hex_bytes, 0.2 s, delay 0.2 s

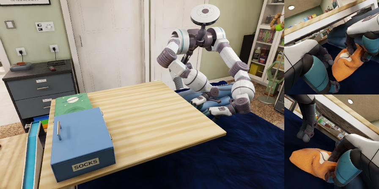R 345 755 1097, -45 87 -22, -77 -50 -40, 29, tips 22 32 153, 30 81 155, 6 81 155. L 424 738 989, -44 89 12, 90 43 12, 56, tips 21 -20 153, 30 -96 154, 6 -96 155. Base. Camera 1407, -1 46 89, 100 2 0

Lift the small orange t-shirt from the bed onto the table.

8047E07F6800800800E118018208017FF7D98018007D880180080080080080080087A800800800800800800800800800800800800
